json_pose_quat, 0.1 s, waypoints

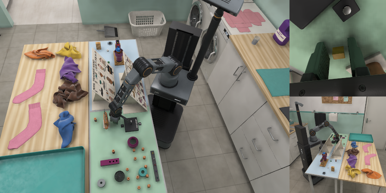R 479 -247 20, 0 0 -100, 100 6 0, 32. Base. Camera 1064 115 1347, -54 -16 -83, -37 92 7
{"arm": {"position": [0.479, -0.247, 0.020], "rotation": [0.002, 0.685, 0.728, 0.000], "gripper": 0.032}, "base": [0.000, 0.000, 0.000]}

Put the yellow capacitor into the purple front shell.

{"arm": {"position": [0.480, -0.247, 0.020], "rotation": [0.002, 0.688, 0.725, 0.000], "gripper": 0.010}}
